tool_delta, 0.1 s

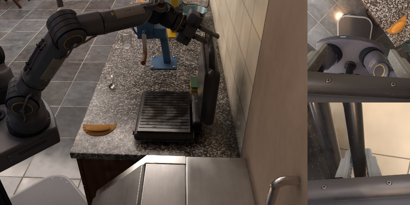R 191 480 1019, 89 46 -7, 46 -89 -4, 22. L -394 381 1194, 0 100 0, 65 0 -76, 110. Camera 844, -2 59 81, 100 3 0

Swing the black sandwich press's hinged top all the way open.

R499510525497500500494 L500500500
